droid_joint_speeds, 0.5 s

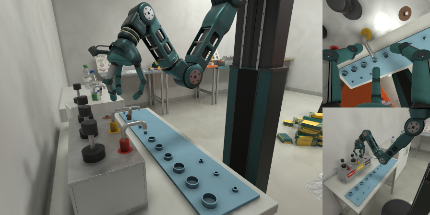R joints -4 28 118 16 -103 157, 532 51 240, 12 -6 -99, -83 -56 -6, 61, tips 0 -39 153, 34 19 152, -33 19 152. Torso joints 698. Base. Camera 660 612 376, -40 -86 -31, -90 43 -4

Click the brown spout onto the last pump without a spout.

[0.63, -0.18, 0.11, 0.37, -0.06, -0.34, 0.59, 0.000, 0.000, 0.000, 0.000, 0.000, 0.000, 0.000, 0.000, 0.000, 0.000, 0.000, 0.000, 0.000]
